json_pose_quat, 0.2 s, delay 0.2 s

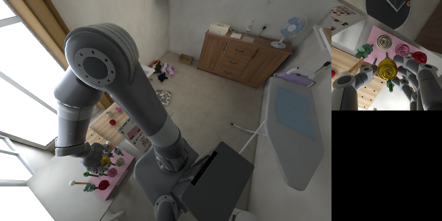R 334 269 1000, -1 1 -100, -63 77 1, 49, tips 0 -34 175, 30 24 177, 0 38 179, -30 23 177. Base. Camera -9 106 1695, 41 -40 -82, -70 -71 0
{"arm": {"position": [0.334, 0.269, 1.000], "rotation": [0.003, 0.337, -0.942, -0.005], "gripper": 0.049, "thumb": [0.000, -0.034, 0.175], "index": [0.030, 0.024, 0.177], "middle": [0.000, 0.038, 0.179], "ring": [-0.030, 0.023, 0.177]}, "base": [0.000, 0.000, 0.000]}

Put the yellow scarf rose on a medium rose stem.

{"arm": {"position": [0.333, 0.268, 0.990], "rotation": [0.002, 0.337, -0.942, -0.005], "gripper": 0.034, "thumb": [0.000, -0.025, 0.173], "index": [0.030, 0.023, 0.176], "middle": [0.000, 0.027, 0.177], "ring": [-0.030, 0.021, 0.176]}}
